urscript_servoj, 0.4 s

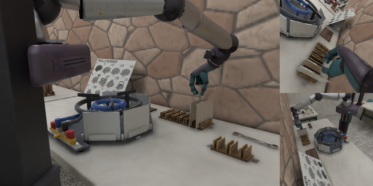R joints 62 90 45 29 -11 77 -106, 528 -427 972, 0 0 -100, 58 81 0, 15, tips 15 32 124, 23 62 126, 6 62 125, -10 40 66, -22 39 59. Torso joints 881. Base. Camera -470 -367 1189, 96 20 -22, 20 -98 -2
servoj([1.0865, 1.5629, 0.7835, 0.5049, -0.1865, 1.3507, -1.8561])
rq_move(214)
set_thumb([0.015, 0.032, 0.124])
set_index([0.023, 0.062, 0.126])
set_middle([0.006, 0.062, 0.125])
set_ring([-0.010, 0.040, 0.066])
set_little([-0.022, 0.039, 0.059])
set_torso([0.881])
set_base([0.000, 0.000, 0.0000])

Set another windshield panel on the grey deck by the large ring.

servoj([1.0524, 1.6566, 0.7754, 0.3853, -0.1865, 1.3722, -1.9032])
set_thumb([0.015, 0.031, 0.124])
set_ring([-0.010, 0.040, 0.065])
set_little([-0.021, 0.039, 0.059])
set_base([0.000, 0.000, 0.0001])
